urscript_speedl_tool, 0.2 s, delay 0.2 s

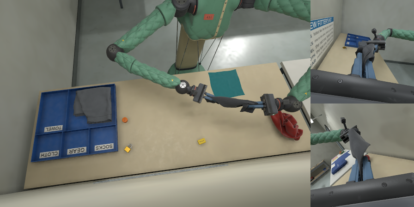R 337 895 387, 92 1 -39, -37 33 -87, 5. L 497 840 325, -100 10 2, 2 0 100, 4. Base. Camera 1237, -2 93 37, 100 2 0

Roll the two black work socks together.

speedl(in_tool([0.000, -0.001, 0.001, 0.00, 0.00, 0.00]), a=5) # right
rq_move(255) # right
speedl(in_tool([0.000, 0.000, 0.000, 0.00, 0.00, 0.00]), a=5) # left
rq_move(255) # left
set_base([0.000, 0.000, 0.00])
